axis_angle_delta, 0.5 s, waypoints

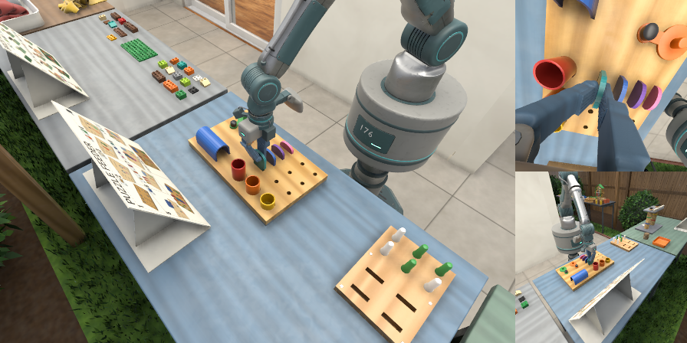R 555 -141 80, -1 1 -100, -100 1 1, 7. Base. Camera 948 294 729, -42 -47 -78, -76 65 1

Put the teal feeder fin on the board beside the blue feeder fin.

position: 0.0 0.0 -1.2; rotation: -0.63 0.70 0.34 0.1; gripper: 0.4
base: 0.0 0.0 0.0
